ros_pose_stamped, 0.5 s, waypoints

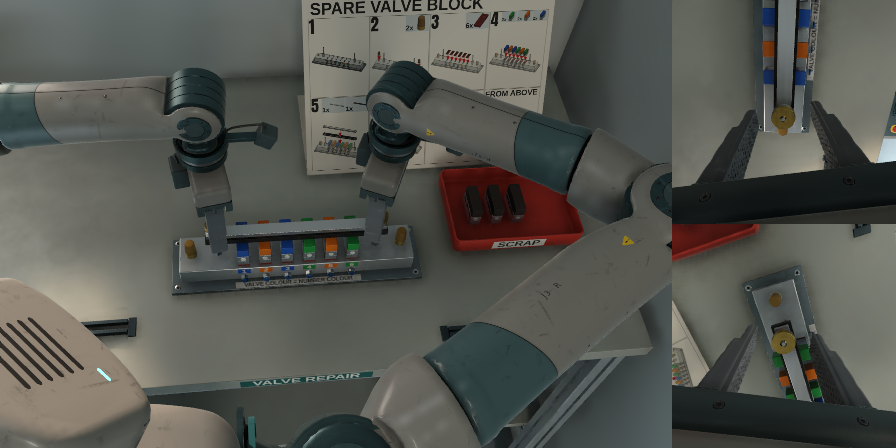R 515 -368 919, 0 0 -100, -90 43 0, 64. L 517 -118 921, 0 0 -100, -99 -17 0, 64. Base. Camera -112 -178 1854, 55 -11 -83, -11 -99 5
right_pose: {position: {x: 0.5148, y: -0.3683, z: 0.9195}, orientation: {x: -0.534, y: 0.845, z: 0.000, w: 0.001}}
right_gripper: {position: 0.0637}
left_pose: {position: {x: 0.5168, y: -0.1180, z: 0.9210}, orientation: {x: -0.765, y: 0.644, z: -0.002, w: 0.000}}
left_gripper: {position: 0.0635}
base: {forward: 0.0000, left: 0.0000, turn_left: 0.000}

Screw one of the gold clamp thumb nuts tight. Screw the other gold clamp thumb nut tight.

right_pose: {position: {x: 0.5148, y: -0.3682, z: 0.9353}, orientation: {x: -0.533, y: 0.846, z: 0.000, w: 0.001}}
left_pose: {position: {x: 0.5163, y: -0.1174, z: 0.9369}, orientation: {x: -0.764, y: 0.645, z: -0.002, w: 0.000}}
base: {forward: 0.0001, left: 0.0000, turn_left: 0.000}
